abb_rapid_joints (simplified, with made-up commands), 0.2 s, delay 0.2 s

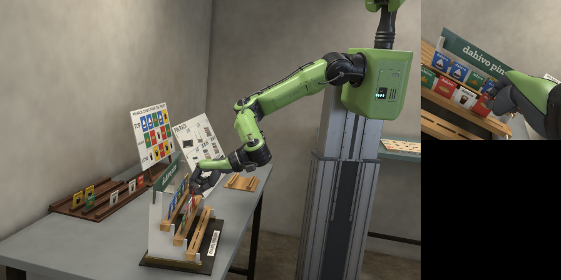R joints -15 60 94 -94 113, 320 -644 136, 0 -41 -91, -21 -89 40, 0, tips 20 49 120, 20 60 125, 5 35 76, -9 33 67. Torso joints 782. Base. Camera 1370 -683 552, -97 6 -23, 5 100 7
MoveAbsJ [-15.5,59.6,94.5,-93.7,113.2], v10, fine, tool0;
g_MoveTo 0.0;
Set_thumb [20.2,48.6,120.1];
Set_index [20.4,60.1,125.4];
Set_middle [5.3,34.6,76.1];
Set_ring [-9.4,33.0,67.3];
Set_torso [782.1];
Set_base [0.0,0.0,0.0];

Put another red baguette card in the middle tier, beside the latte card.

MoveAbsJ [-16.1,59.4,94.4,-93.3,113.7], v20, fine, tool0;
Set_thumb [20.9,55.0,117.0];
Set_index [20.1,52.2,123.0];
Set_middle [5.3,33.9,77.0];
Set_ring [-9.2,32.3,66.6];
